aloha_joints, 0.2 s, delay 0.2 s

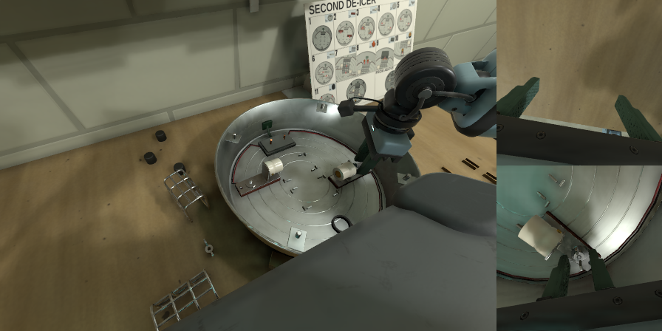R joints 57 91 -28 132 -90 89 167, 347 -402 42, 0 0 -100, 82 -57 0, 28. L joints 42 100 3 128 108 -96 38, 342 412 149, 0 -1 -100, 0 -100 1, 110. Torso joints 378. Base. Head -26 52. Camera 193 -33 413, 56 -27 -78, -43 -90 0
[0.733, 1.752, 0.052, 2.233, 1.892, -1.671, 0.665, 1.00, 0.991, 1.583, -0.484, 2.308, -1.568, 1.560, 2.910, 0.26, 0.378, 0.000, 0.000, 0.000, -0.449, 0.902]

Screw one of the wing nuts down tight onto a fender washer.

[0.731, 1.753, 0.053, 2.233, 1.893, -1.670, 0.665, 1.00, 1.004, 1.582, -0.455, 2.307, -1.539, 1.591, 2.483, 0.26, 0.378, 0.000, 0.000, 0.000, -0.447, 0.902]
